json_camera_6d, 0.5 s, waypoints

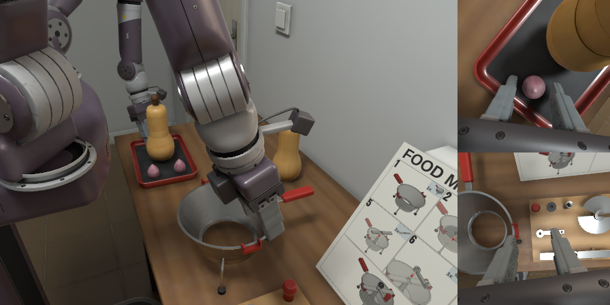R 49 94 504, 29 73 62, 47 46 -75, 47. L -232 -45 1099, 27 92 29, -65 40 -65, 47. Base. Camera 574, 0 -85 -52
{"right": {"position": [0.049, 0.094, 0.504], "rotation": [0.831, -0.514, 0.212, 0.474, 0.457, -0.753], "gripper": 0.047}, "left": {"position": [-0.232, -0.045, 1.099], "rotation": [0.711, 0.013, -0.703, -0.650, 0.395, -0.649], "gripper": 0.047}, "base": [0.000, 0.000, 0.000]}

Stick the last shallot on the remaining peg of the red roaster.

{"right": {"position": [0.049, 0.094, 0.503], "rotation": [0.831, -0.514, 0.211, 0.474, 0.458, -0.752], "gripper": 0.047}, "left": {"position": [-0.256, -0.133, 1.082], "rotation": [0.709, 0.015, -0.705, -0.649, 0.405, -0.644], "gripper": 0.047}, "base": [0.000, 0.000, 0.000]}
